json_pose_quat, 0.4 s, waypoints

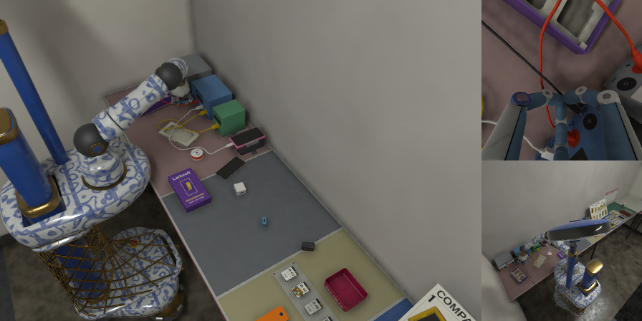R 523 374 32, 8 24 -97, 96 23 13, 1, tips 0 -5 133, 11 6 133, -7 3 133. Base. Camera 26 -1039 1180, 35 59 -73, 86 -51 0
{"arm": {"position": [0.523, 0.374, 0.032], "rotation": [0.045, -0.610, -0.782, -0.121], "gripper": 0.001, "thumb": [0.000, -0.005, 0.133], "index": [0.011, 0.006, 0.133], "middle": [-0.007, 0.003, 0.133]}, "base": [0.000, 0.000, 0.000]}

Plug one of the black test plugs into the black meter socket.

{"arm": {"position": [0.524, 0.374, 0.032], "rotation": [0.044, -0.611, -0.781, -0.122], "gripper": 0.000, "thumb": [0.000, -0.001, 0.131], "index": [0.004, 0.003, 0.129], "middle": [-0.002, 0.001, 0.129]}}
